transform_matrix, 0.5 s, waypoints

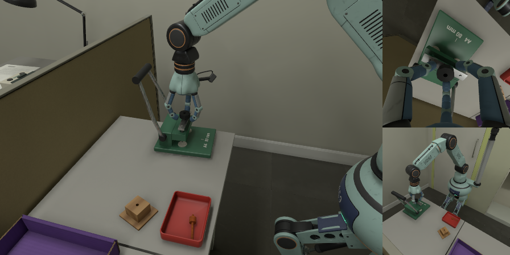R 526 -117 115, 0 0 -100, -6 100 0, 45, tips 0 -31 147, 26 15 146, -26 15 146. Base. Camera 325 568 557, 21 -79 -57, -97 -26 0
matrix: -0.998 -0.062 0.003 0.526 -0.062 0.998 -0.004 -0.117 -0.003 -0.004 -1.000 0.115; gripper: 0.045; thumb: 0.000 -0.031 0.147; index: 0.026 0.015 0.146; middle: -0.026 0.015 0.146
base: 0.000 0.000 0.000

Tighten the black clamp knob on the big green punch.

matrix: -0.502 -0.865 0.005 0.526 -0.865 0.502 -0.009 -0.117 0.005 -0.009 -1.000 0.116; gripper: 0.021; thumb: 0.000 -0.022 0.147; index: 0.019 0.012 0.146; middle: -0.019 0.012 0.146
